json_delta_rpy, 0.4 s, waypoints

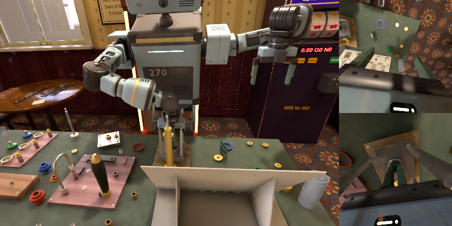R 388 46 838, -1 0 -100, 1 100 0, 10. L 347 420 1113, 1 0 -100, 0 100 0, 110. Base. Camera 1042 137 1346, -87 -13 -47, -12 99 -5

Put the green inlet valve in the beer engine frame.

{"right": {"position": {"x": -0.1, "y": -0.4, "z": -13.0}, "rotation": {"roll": 0.0, "pitch": -0.1, "yaw": 0.0}, "grip": 0.00}, "left": {"position": {"x": 0.0, "y": 0.2, "z": -0.4}, "rotation": {"roll": 0.2, "pitch": 0.3, "yaw": -0.1}}, "base": {"forward": -0.6, "left": -0.3, "turn_left": 0.0}}
